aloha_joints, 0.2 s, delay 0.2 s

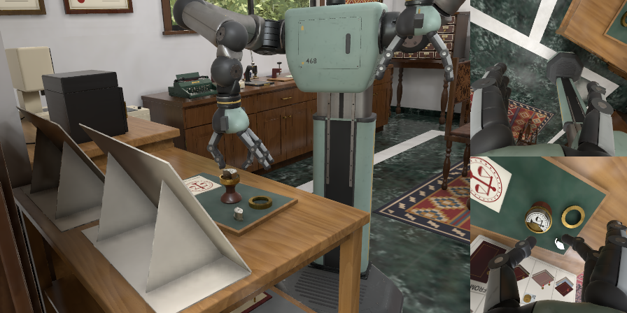R joints 108 22 -115 88 -72 17 53, 577 -127 126, 0 1 -100, -21 98 1, 41, tips 0 -30 145, 23 93 137, 0 29 146, -23 93 137. L joints -16 137 40 126 -71 43 -113, 403 270 332, 0 0 -100, 0 -100 0, 126, tips 0 76 145, 23 -74 147, 0 -74 147, -23 -74 147. Torso joints 725. Base. Camera 1417 333 447, -84 -45 -30, -46 89 -6
[-0.288, 2.383, 0.702, 2.200, -1.233, 0.754, -1.965, 1.00, 0.000, 0.076, 0.145, 0.023, -0.074, 0.147, 0.000, -0.074, 0.147, -0.023, -0.074, 0.147, 1.876, 0.381, -2.008, 1.532, -1.255, 0.297, 0.929, 0.33, 0.000, -0.030, 0.145, 0.023, 0.093, 0.137, 0.000, 0.029, 0.146, -0.023, 0.093, 0.137, 0.725, 0.000, 0.000, 0.000]

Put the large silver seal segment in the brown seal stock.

[-0.285, 2.384, 0.703, 2.199, -1.235, 0.758, -1.966, 1.00, 0.000, 0.076, 0.145, 0.023, -0.074, 0.147, 0.000, -0.074, 0.147, -0.023, -0.074, 0.147, 1.751, 0.162, -2.019, 1.142, -1.256, 0.323, 1.582, 0.37, 0.000, -0.033, 0.144, 0.023, 0.102, 0.129, 0.000, 0.032, 0.146, -0.023, 0.102, 0.130, 0.723, 0.000, 0.000, 0.000]
